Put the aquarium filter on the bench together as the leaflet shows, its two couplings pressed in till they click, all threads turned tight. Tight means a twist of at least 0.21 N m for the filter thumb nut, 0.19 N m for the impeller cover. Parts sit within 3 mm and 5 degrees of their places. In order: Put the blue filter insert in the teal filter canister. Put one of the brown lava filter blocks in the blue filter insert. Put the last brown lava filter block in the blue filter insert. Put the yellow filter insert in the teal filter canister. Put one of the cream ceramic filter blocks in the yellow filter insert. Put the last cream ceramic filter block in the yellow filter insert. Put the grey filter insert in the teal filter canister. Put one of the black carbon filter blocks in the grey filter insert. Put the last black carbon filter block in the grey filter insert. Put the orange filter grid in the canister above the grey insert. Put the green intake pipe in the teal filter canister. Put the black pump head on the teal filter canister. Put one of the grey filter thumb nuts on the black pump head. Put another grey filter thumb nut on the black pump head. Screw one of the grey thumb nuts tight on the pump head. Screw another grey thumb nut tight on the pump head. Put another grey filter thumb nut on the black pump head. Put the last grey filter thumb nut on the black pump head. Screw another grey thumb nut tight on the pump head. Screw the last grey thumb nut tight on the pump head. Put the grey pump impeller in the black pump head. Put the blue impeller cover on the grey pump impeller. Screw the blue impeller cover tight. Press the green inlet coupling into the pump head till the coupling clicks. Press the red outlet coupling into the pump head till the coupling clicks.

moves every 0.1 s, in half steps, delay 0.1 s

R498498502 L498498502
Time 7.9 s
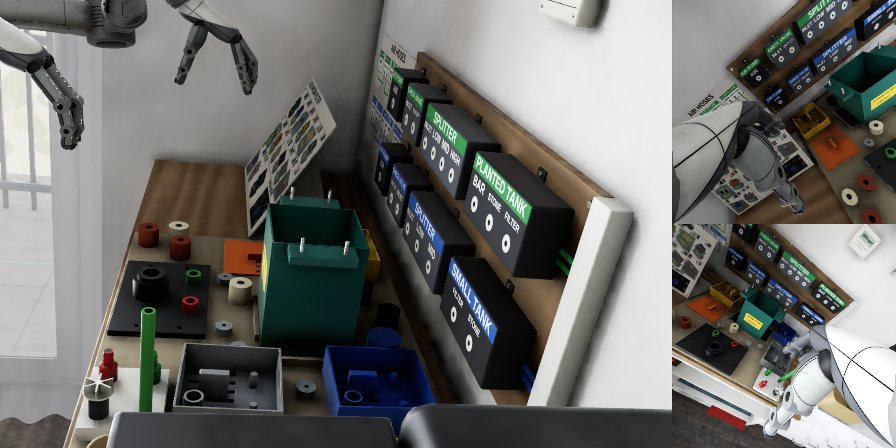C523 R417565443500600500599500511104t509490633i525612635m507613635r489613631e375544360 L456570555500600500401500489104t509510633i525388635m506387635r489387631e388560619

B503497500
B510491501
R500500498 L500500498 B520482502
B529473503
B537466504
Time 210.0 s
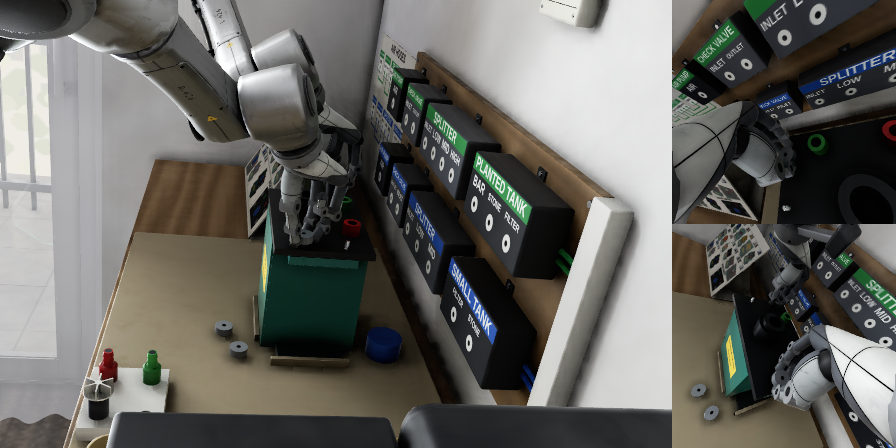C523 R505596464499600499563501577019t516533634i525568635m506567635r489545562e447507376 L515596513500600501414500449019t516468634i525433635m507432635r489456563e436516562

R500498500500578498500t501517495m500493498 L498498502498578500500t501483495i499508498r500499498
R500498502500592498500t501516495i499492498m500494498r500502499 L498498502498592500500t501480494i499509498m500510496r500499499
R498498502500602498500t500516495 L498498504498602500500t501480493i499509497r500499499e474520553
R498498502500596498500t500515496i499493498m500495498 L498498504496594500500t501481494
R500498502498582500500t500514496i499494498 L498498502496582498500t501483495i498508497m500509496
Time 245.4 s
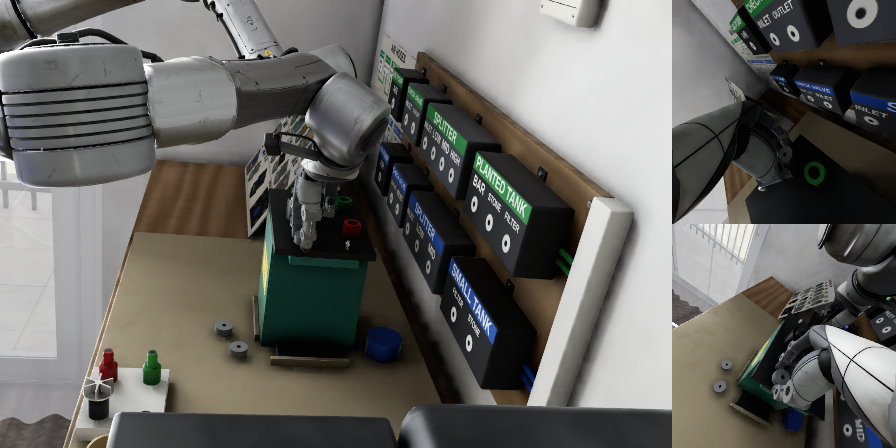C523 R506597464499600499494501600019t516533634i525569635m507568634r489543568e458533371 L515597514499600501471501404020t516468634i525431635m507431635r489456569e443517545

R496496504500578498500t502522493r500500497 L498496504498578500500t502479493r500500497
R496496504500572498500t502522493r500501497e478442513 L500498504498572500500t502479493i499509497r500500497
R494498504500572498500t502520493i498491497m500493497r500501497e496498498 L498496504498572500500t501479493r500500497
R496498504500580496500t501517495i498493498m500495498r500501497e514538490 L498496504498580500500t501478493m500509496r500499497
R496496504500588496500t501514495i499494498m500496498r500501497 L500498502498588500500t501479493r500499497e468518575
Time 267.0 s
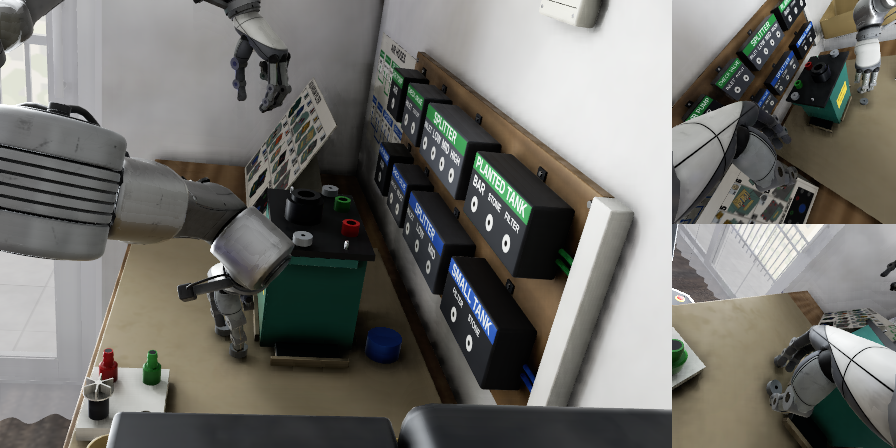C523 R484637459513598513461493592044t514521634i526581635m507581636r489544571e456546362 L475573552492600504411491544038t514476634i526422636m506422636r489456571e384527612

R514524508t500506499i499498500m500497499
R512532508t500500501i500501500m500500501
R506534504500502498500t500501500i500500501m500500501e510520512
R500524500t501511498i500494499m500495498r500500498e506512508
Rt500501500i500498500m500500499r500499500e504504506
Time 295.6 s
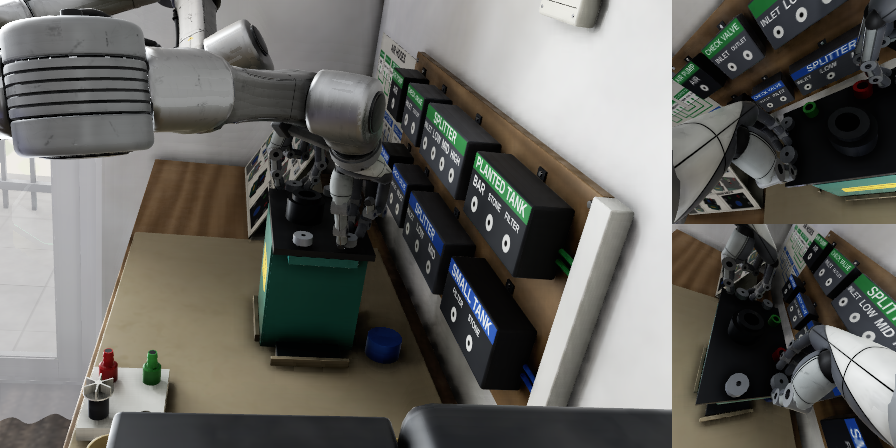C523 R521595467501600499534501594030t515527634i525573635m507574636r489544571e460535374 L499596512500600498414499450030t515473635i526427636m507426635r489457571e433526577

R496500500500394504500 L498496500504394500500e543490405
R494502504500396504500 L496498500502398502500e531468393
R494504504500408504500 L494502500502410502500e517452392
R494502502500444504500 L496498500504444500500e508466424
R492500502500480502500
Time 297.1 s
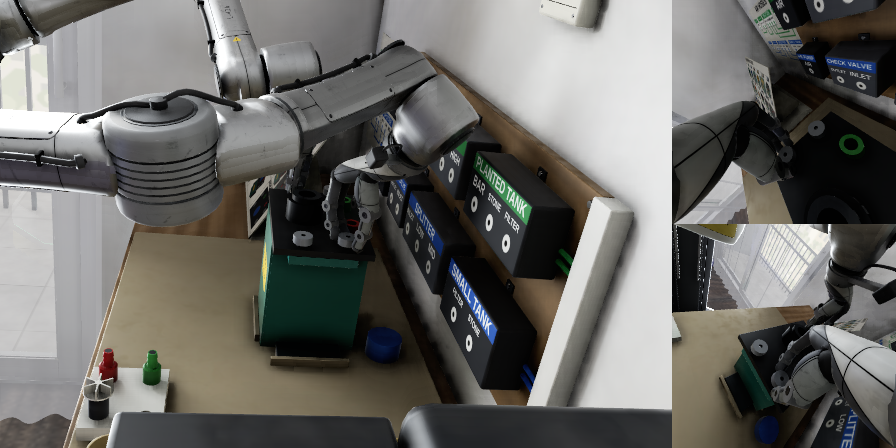C523 R521596466500600500440500580023t515530635i525569635m507569636r489544571e469551398 L499596511500600500495500400023t515469635i526431636m507430636r489457571e442517548

R496498502500562500500t501511498i500496500m500495499r500500499 L498498502500562500500t502482494i499508497m500507497
R494496500500588500500t502519495i499492498m500492498r500500497e477482411 L496498502498588500500t502479493i499509497m500508497r500500497
R494496500500604498500t503525492i498489496m500490496 L496498504498604500500t502479493i499509497r500500497e465502585
R494498502502602498500t502520494i498491497m499492497r500500497 L498496504498602498500t501479493i499510497m499509496r500500497
R496498504502594498500t501516495i499493498m499494497r500500497 L498496504498594498500t501479493r500500497
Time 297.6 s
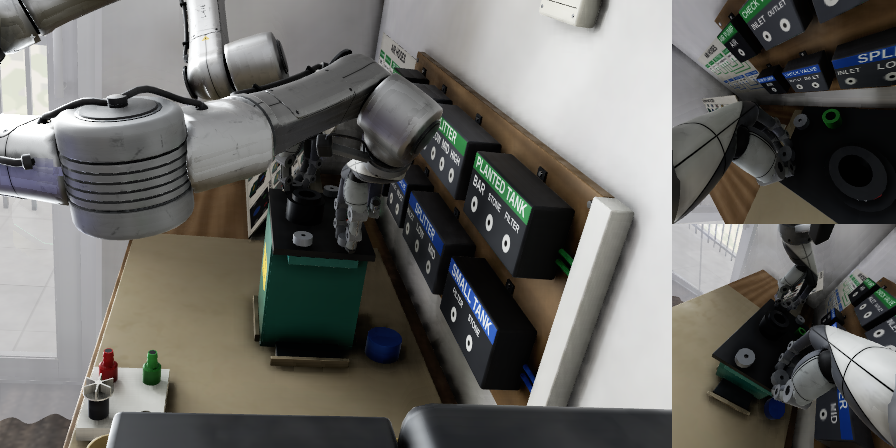C523 R522596466500600498499502600019t516533634i526569635m507567635r489544568e464545379 L499596511499600500437500422019t516467634i526433635m507431634r489457567e436516562

R496496504502590498500t501514496i499494499m500495498r500500497 L498498504498590498500t501479493r500499497e461520581
R496498504502588498500t501513497i499495499m500497499r500501497e486470488 L498498504498590500500t501479493m500509497r500499497
R496498504502590498500t501512497r500501497e500504498 L498496502498592500500t501478493r500499497
R496498504500596498500t501510497i499497499m500498499r500501497 L498498502498596500500t501479493r500499498
R496498504500602498500t500507498i500498499m501499499 L498498502498602500500t501478493r500499499e469512543
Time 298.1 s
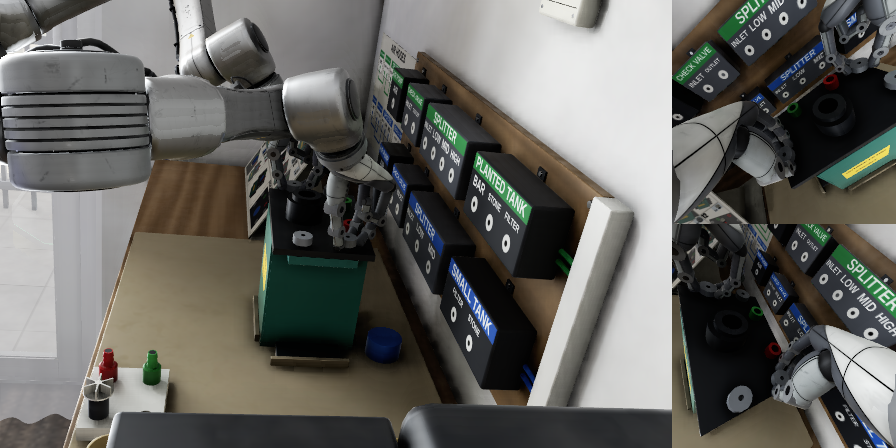C523 R521596466499600499575501566020t515532635i526569635m506567635r489545563e459537372 L499596511499600501400499498018t516467634i526433635m507431634r489456562e425520582

R498498504500594498500t500506498i500498499r500501500 L498498502496594498500t501479493r500498499e477490517
R498498504500580498500t500508498i499497499r500500501 L500498502496580498500t501478493
R498498502498574498500t501513497i499495499m500495499 L502498500498574500500t501479493e510524504
R500498502498578498500t502520494i498491497m499491496 L502498500500576500500t501479493e527584521
R500498502498586500500t502522493i498489497m499489496r500501499e517488589 L500498500498584500500t501479493i498508498m500508497e539622521
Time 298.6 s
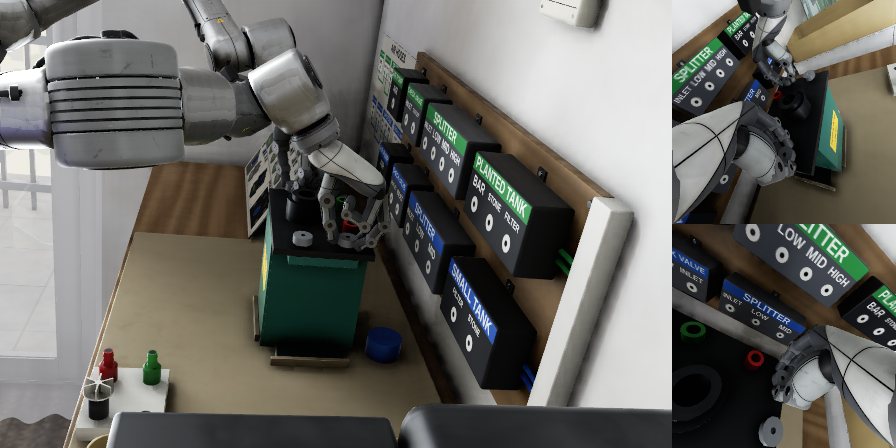C523 R521596466499600501599501489020t516533634i526569635m507569635r489545563e463535385 L499596511500600501431499573018t516467634i526434635m507432634r489453560e420521588

R500498502498592500500t502520494r500501498e515488597 L500498500498592502500t501480493i498507498m500507497
R500498500496600500500t501519494i499491497m500491497e511488610 L500498500498602502500t501481494
R500498500496606500500t501517495i499492497m500492497e498468628 L500498496500606502500t500482494
R498498500498600500500t501515496i499493498m500494498e484450630 L498498496500602502500t500481494
R498496500498582498500t501514496i499494498e481464609 L498498496500582502500t500481494i499509497m499508497
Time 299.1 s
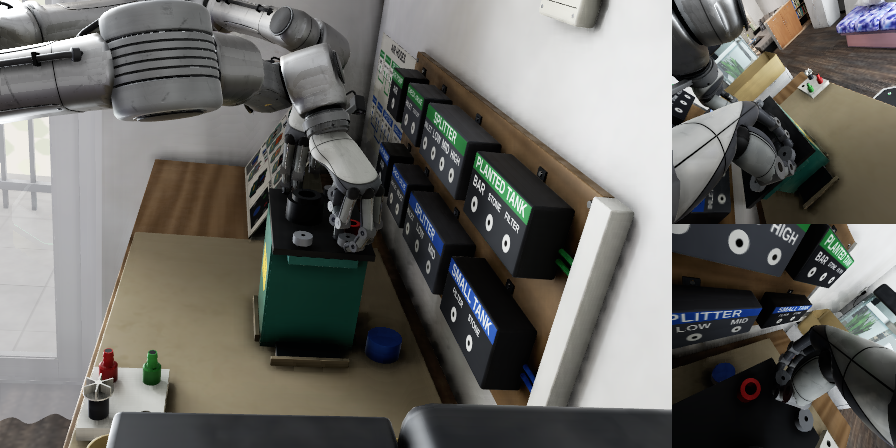C523 R521596466499600500553501415019t516533634i526568635m506568635r489546561e465529411 L499596512501600501513499599019t516467634i526433635m507431635r489453560e433543584

R498496500498546498500t500513496 L498498496500546502500t500480494e536524451
Rt500512496 Lt500480493
Rt500511497 Lt500481494
Rt500513497i498492498m500492497 Lt500481494
Rt500509498i499495499m500495498 Lt500487496i499505498m500505498
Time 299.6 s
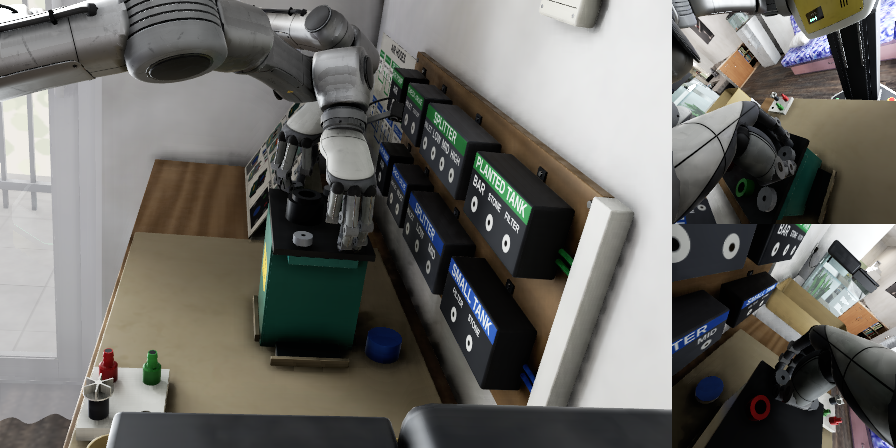C523 R521596467500600500518500402019t516534634i526569635m506568635r489546561e463524424 L499596512500600500550500587018t516467634i526433635m506431634r489453560e440548575

Rt500502500i500499500m500499500 Lt500497500i500501500m500501500
R498496498500498500500t500499500i500500499m500501500 L498496496500498500500t500501500i500499500m500499500
R500496498500496500500i500501500 L498496496500496500500
R500496498500486500500t500499500m500501500 L498496498500486500500i500499500m500499500
R498496496500458500500i500501500e497486474 L498496498500458500500t500500499i500499500m500499500
R498494498500430500500t500497500i500503500m500503500 L498494498500428500500t500502500i500497500m500497500
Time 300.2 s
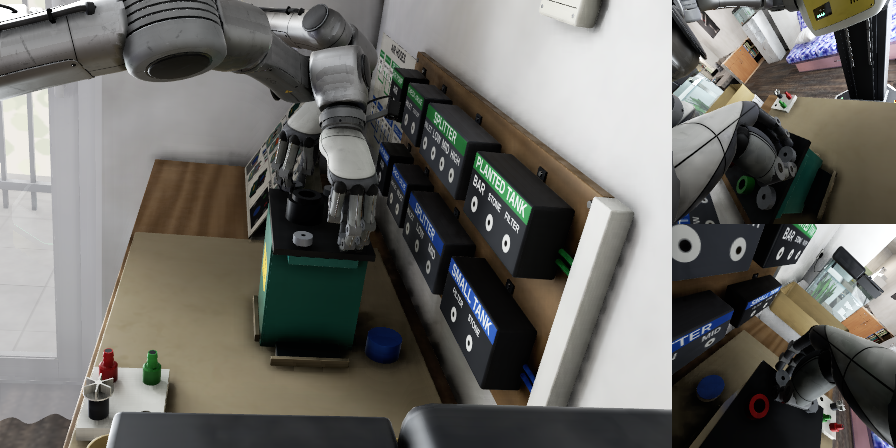C523 R522596467500600500527500404023t515532635i526571635m506571636r489546561e463524423 L499596512500600500541500591023t515469634i526431635m506429635r489453560e439547577

R496494498502408500500t500497499i500502500m500503499 L496494500500406498500t500502500i500497500e446466564
R496496498502396500500m500502500 L496496498500398498500i500497500m500499500
R496498496502402500500r500498504e493496408 L496496496498402498500i500499500m500501500
R498500496502410500500t500499500m501500500r500498507 L498498496498410498500t500501500i500499500m500501500r500502504e457436521
R498500498502414500500r500498507 L498498500498414498500i499499500m500499500r500503507
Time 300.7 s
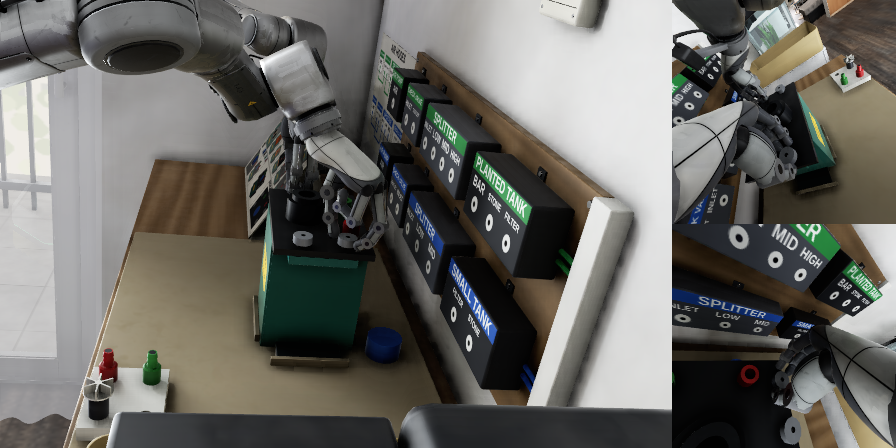C523 R521595467500600499591500458029t515528634i526573635m506574636r489545563e461518402 L499596512499600501457499590028t515471634i526427635m506428635r489453560e425537591

R498500498504416500500r500499506 L498498498498416498500r500503507
R498498498504416500500 L496498498500418498500r500501506e494472492
R498498498502410502500i500501500 L496500498500410498500r500500504
R498498498502402502500r500500501e488516448 L498498496500400498500e527492467
R500498496504404500500 L500498498500404498500
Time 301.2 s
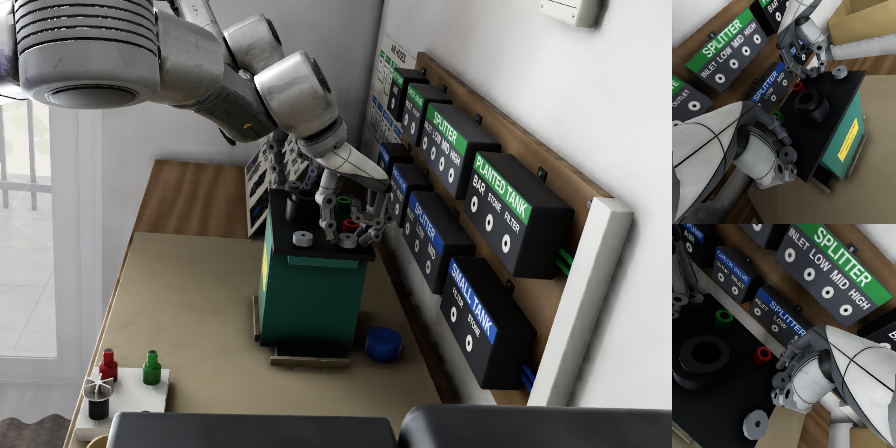C523 R521596467499600498592502540029t515528634i526574635m507574635r489543571e458522381 L499596512499600500404499529029t515472634i525426635m506426635r489457570e421526590

R500496496504414500500 L500498498502412498500r500500501
R500496500504420500500e514546486 L498498500502418498500e544484435
R498498502502416500500e530596489 L498498500502416500500
R498498500502412502500e540620507 L500498500504412500500
R500500496502406504500 L500498500504406500500
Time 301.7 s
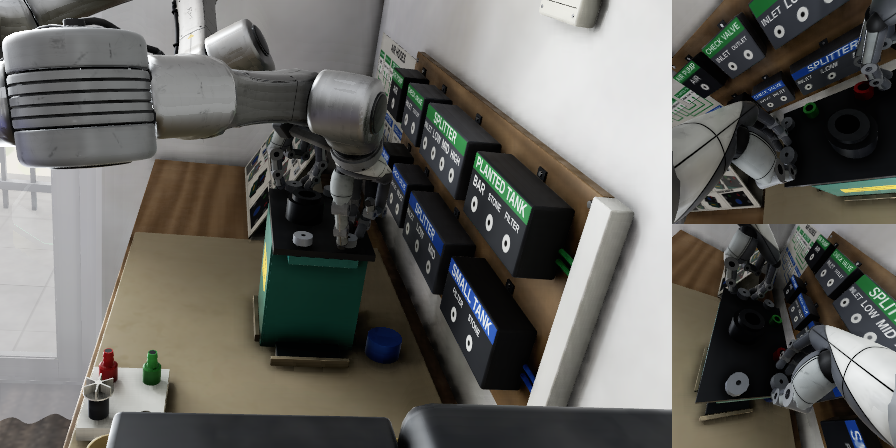C523 R521595467501600499532501595030t515527634i526574635m507574635r489543571e459533374 L499596512500600498414499448029t515472634i525426635m506426635r489457571e431522576

R498500498500398502500 L498498500504396500500e547494403
R494500504500396502500 L496500502502396502500
R494504504500402504500 L496502500502404502500e529486401
R494504504500428504500 L496502500504428502500e515474412
R492500502498466502500 L496496500504466500500
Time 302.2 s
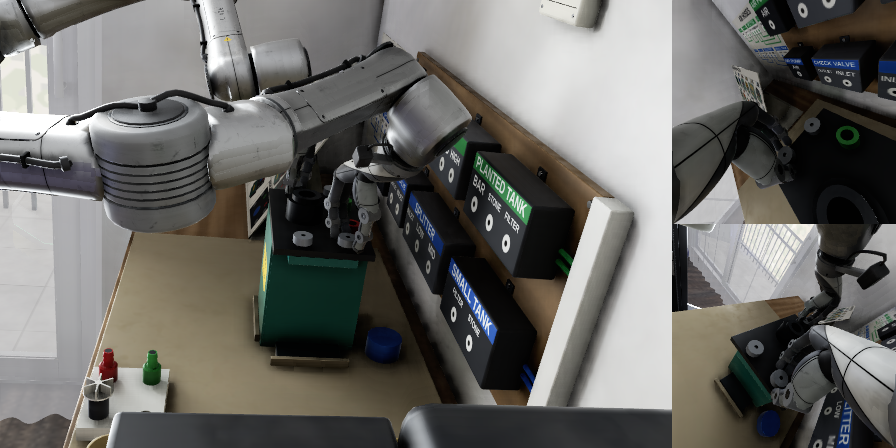C523 R522596467500600501445499584030t515528634i526574635m507574635r489543571e468550393 L499597512500600499488499401029t515472634i525426635m506426635r489457571e441519553

hold
hold
hold
hold
Ri499498500m500498500 Lt500499500i500501500
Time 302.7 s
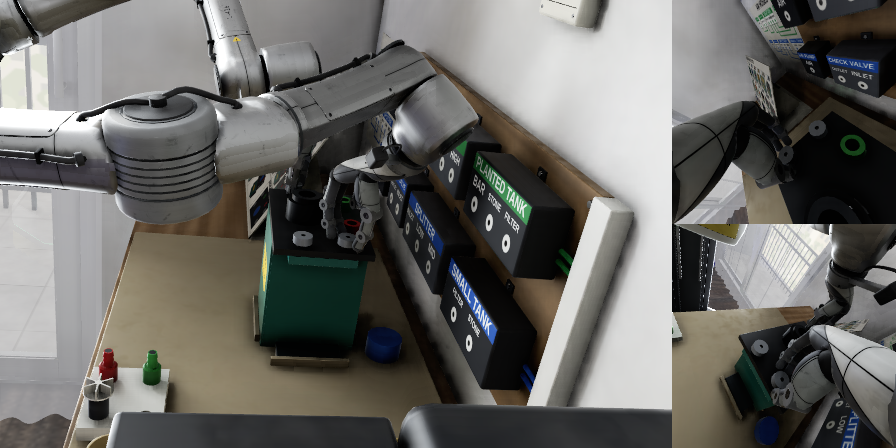C523 R521596466500600500439500579030t515528634i526574635m507574635r489543571e469550399 L499596512500600500496500400029t515472634i525426635m506426635r489457571e441516548

R498498500500502500500t501504500i499495500m500495500 L498496500500502500500t501496500i500504500m500504500
R498498500500504500500i500495500m500495500
R498498500500510500500i500496500 L498498502500508500500t501496500i500504500
R496498502500534500500i500500499m500499499 L498498502500536500500t500499500i500500499m500499500
R496498502500564500500t500508498i499497499m500497498r500501498 L498498502500566500500t501491498i499503499m500502499r500500498
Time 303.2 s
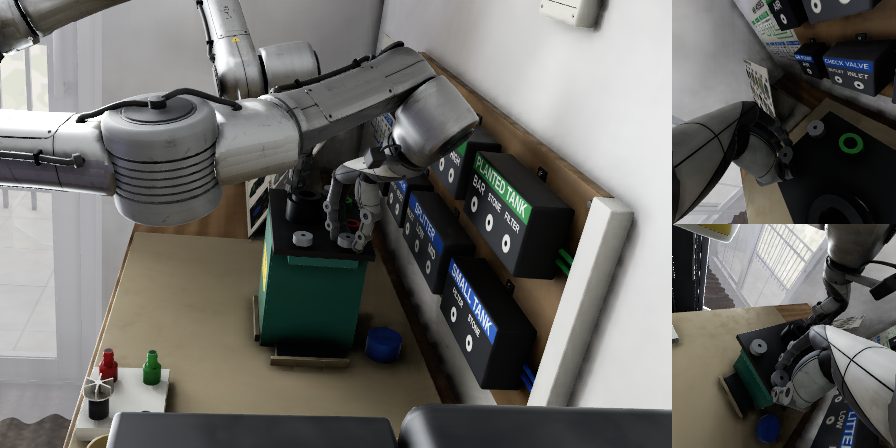C523 R522596466500600500445500583023t515530634i526569635m507569635r489543571e469550398 L499596512500600500489500401023t515469634i526431635m506430635r489457571e441516548

R496498500500590498500t501513497i499495499m500495498r500500497e475480407 L496498502500590500500t501483495i499506498m500506498r500500497e474496565
R496498500500604498500t501515496i499494498m499495498r500500497 L496498502498602500500t502478493i499509498m500509497r500500497
R496498502502602500500t501516495i499492497m499495498r500500497 L496498504498600498500t502480493r500500497
R496498504502594500500t501517495i499491497m499492497r500500497e471446455 L498498506498594498500t501480493i499509498m500511496r500500497e463518587
R496498504502590498500t501520493i499491497r500500497 L498498506498590500500t501480493r500500497
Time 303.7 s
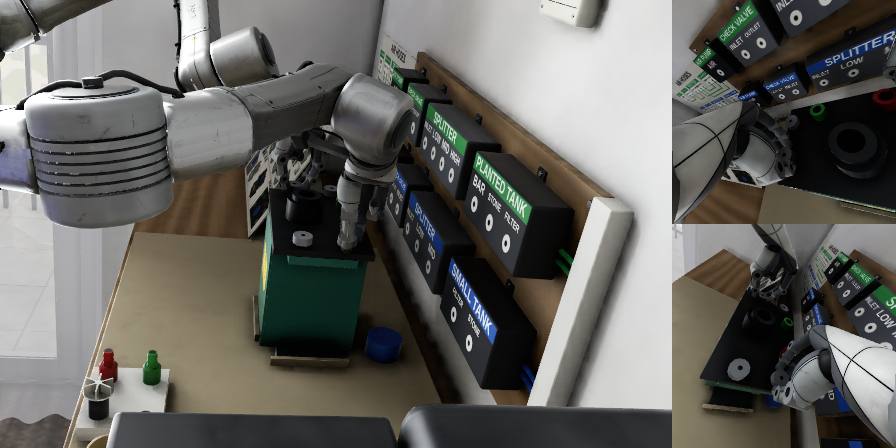C523 R522596466499600499527502596020t515532634i526568635m506567634r489544567e462543376 L499596511500600501418500443018t516466634i525433634m507430635r489456567e434516567

R496498504500588498500t501520493r500501497e486466492 L498498506498590500500t502479493i499507498r500500497e460522577
R496498504500590498500t502522493i498490497m500492497r500501497e502504502 L498498504498592500500t502479493r500499497
R496498504500596498500t501521493r500501497 L498500504498596500500t502479493r500499497
R498498506500602498500t501521493 L498500504496602500500t502479493e469508539
R498498506500592496500t501521493r500501498 L500498504496594500500t502479493r500499498e480488513
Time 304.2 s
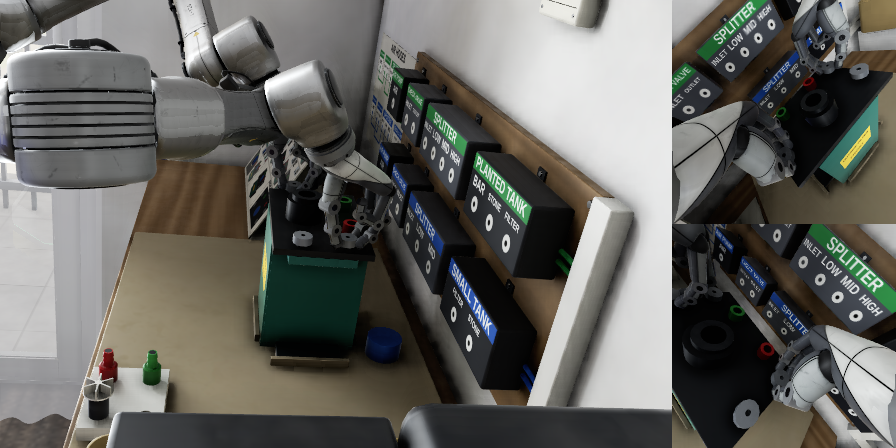C523 R521596466498600500592502540019t516532634i526568635m506565634r489545562e460536374 L499596511499600502404499528018t516467634i525434634m507431634r489455562e423520585

R498498506498580496500t501522493 L500498504498578500500t502479493
R500498504498574500500t501521493r500502499 L502498502498572498500t502479493r500499499e510530508
R500498506498576500500t501521493 L504500502498576500500t502479493r500499499e527588523
R500498506498582500500t501521493e517486587 L502498502498582500500t502479493m499509497e541622519
R500498506498588500500t501521493e513482596 L502500502498590502500t502479493
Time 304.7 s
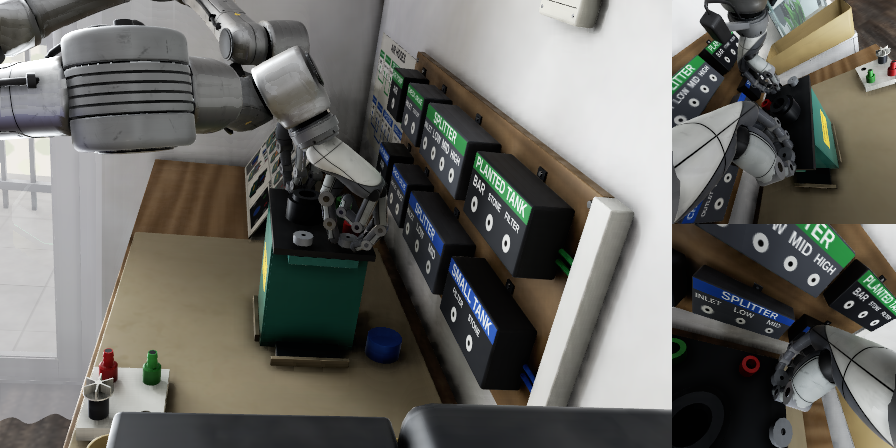C523 R521596466499600501594501465019t516532634i526568635m506566634r489547560e464534389 L499596511500600501450499587018t516467634i525434634m507431634r489454560e422526590

R500498504498600500500t501521493e511492608 L500500500498600502500t502480494
R500500502496606500500t501521493e500480622 L500500498498606502500t502480493
R500500504496600500500t501521493e488464630 L502500498500600502500t501481493
R498498504498582500500t500521493e482466614 L500500498500582502500t501481494
R498496502498544500500t500520493i498489497 L500500496500546502500t501482494m500510496
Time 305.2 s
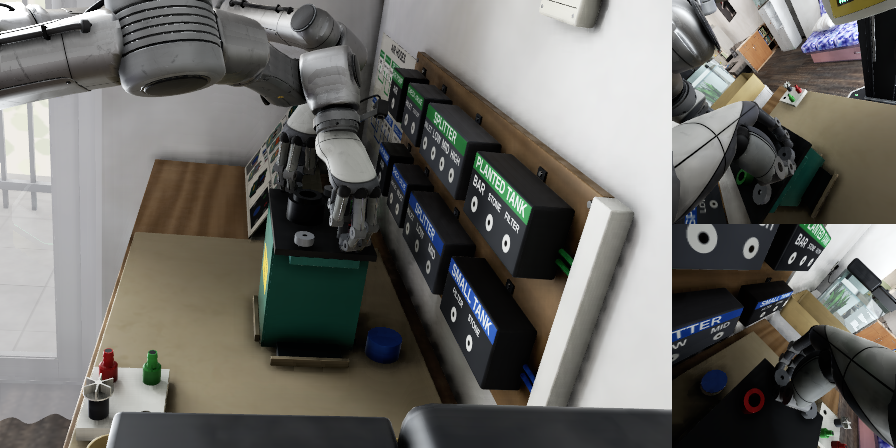C523 R521597466499600500530500404018t516533633i526569635m506566634r489547560e464527417 L499596512501600500538500592018t516466634i525433635m506430635r489454560e436545580

R500496500498514500500t500519494 L500498496t501482494
Rt500519494 Lt501481494
Rt500519494 L500498498502500500500t501481494
Rt500513497i499492498m500494498 Lt501488496i499505498m500507497
R500498500500498498500t500503499i500498499m500499499 L500498496t500497499i500501499m500502499
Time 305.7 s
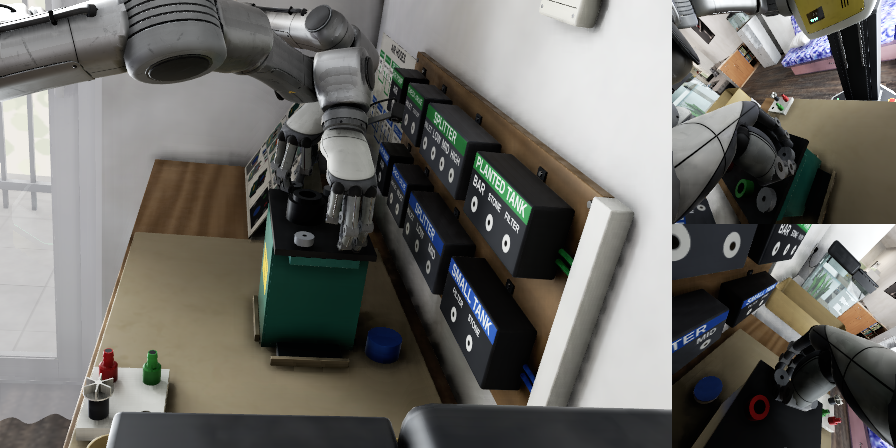C523 R521596466499600500517500402019t516533633i526569635m506567634r489547560e463525424 L499596512500600500550500587018t516466634i525433635m506430635r489454560e440547575

Rt500500499i500501500m500501500 L500498496500498500500t500501500i500499500m500499500
R500498500500496500500t500499500 L500498496500496500500
R500496498500486500500i500501500 L500496498500486500500t500500499i500499500m500499500
R500494498502458500500t500499500m500500499 L500496498502458500500t500500499i500499500m500499500
R500494498502428500500t500498500i500502500m500502500e496478446 L498494498502428500500t500502500i500497500m500497500
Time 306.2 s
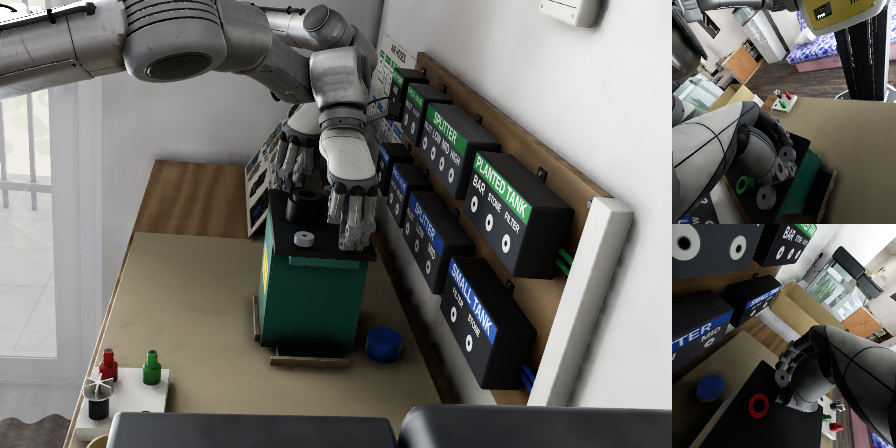C523 R522596466500600499527500404023t515531634i526571635m506569635r489547560e463524423 L499596512500600500541500591023t515468633i526431635m506429635r489454560e439546576

R498494498500406500500 L496494498500406498500
R496496498500398500500m500501500 L496496500498396498500i499499500m500499500
R496498498502402500500e493496406 L498496498498400498500t500501500r500501502e447448542
R498498498504408500500r500499501 L498496496498408498500t500501500r500501504
R498498496504412500500m500501500r500499503 L498498496498412498500r500501503
